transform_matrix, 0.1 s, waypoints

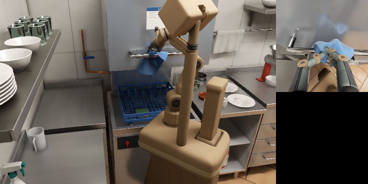R 252 -74 564, 61 -52 -59, -65 -76 1, 0, tips 0 1 117, 10 10 124, -10 11 125. Camera -407 1038 974, 50 -73 -47, -82 -57 0
matrix: 0.455 -0.647 0.612 0.252 -0.378 -0.763 -0.525 -0.074 0.806 0.007 -0.591 0.564; gripper: 0.000; thumb: 0.000 0.001 0.117; index: 0.010 0.010 0.124; middle: -0.010 0.011 0.125

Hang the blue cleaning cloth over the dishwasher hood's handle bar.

matrix: 0.550 -0.595 0.586 0.243 -0.403 -0.804 -0.439 -0.058 0.732 0.005 -0.682 0.538; thumb: 0.000 0.004 0.115; index: 0.010 0.007 0.123; middle: -0.010 0.006 0.122
